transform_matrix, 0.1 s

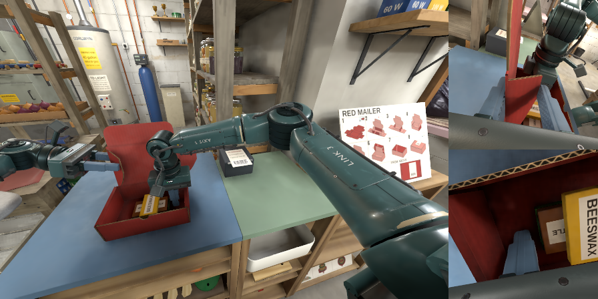R 477 5 15, 0 1 -100, 10 100 1, 0. L 548 140 154, -13 -96 -25, -99 11 10, 41. Base. Camera 113 -31 407, 81 -29 -51, -34 -94 0
right matrix: -0.995 0.098 0.000 0.477 0.098 0.995 0.006 0.005 0.000 0.006 -1.000 0.015; gripper: 0.000
left matrix: 0.065 -0.989 -0.131 0.548 -0.263 0.109 -0.959 0.140 0.963 0.096 -0.253 0.154; gripper: 0.041
base: 0.000 0.000 0.000

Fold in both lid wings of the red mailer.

right matrix: -0.995 0.098 0.006 0.475 0.098 0.995 0.022 0.005 -0.004 0.023 -1.000 0.030
left matrix: -0.009 -0.992 -0.129 0.546 -0.257 0.127 -0.958 0.140 0.966 0.025 -0.255 0.154; gripper: 0.001
